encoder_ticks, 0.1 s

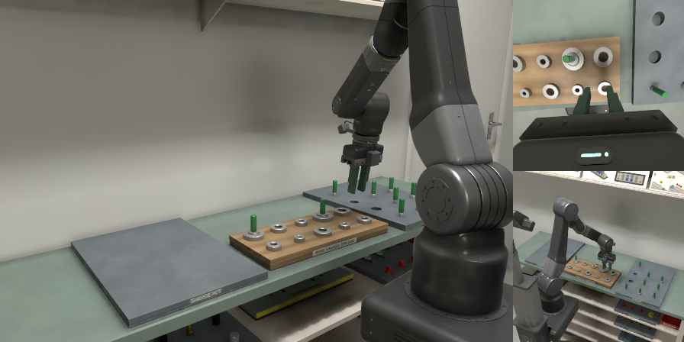R joints 23 28 103 4 41 -21, 429 -218 122, 14 -1 -99, -9 -100 -1, 29. Torso joints 501. Base. Camera -213 694 420, 74 -64 -23, -65 -76 0
2312,2372,3220,2096,2515,1811,29,501,0,0,2048

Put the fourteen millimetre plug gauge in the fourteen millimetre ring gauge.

2402,2393,3184,2104,2535,1717,29,501,0,0,2048
